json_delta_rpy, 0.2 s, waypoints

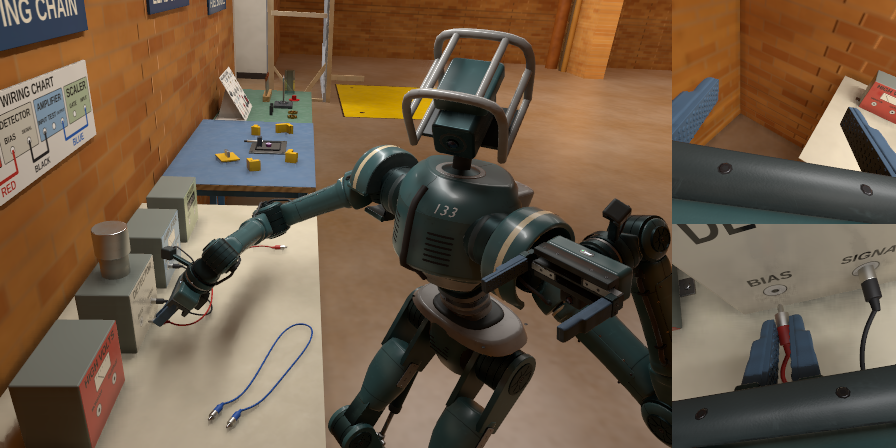R 593 -284 60, 56 -34 -76, -51 -86 0, 11. L 315 393 404, 97 -6 -24, -8 -100 -5, 110. Base. Camera 817 704 755, -51 -75 -43, -84 55 5

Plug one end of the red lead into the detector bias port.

{"right": {"position": {"x": 5.5, "y": -1.9, "z": 1.0}, "grip": 0.00}, "base": {"forward": -0.1, "left": -0.1, "turn_left": 0.0}}
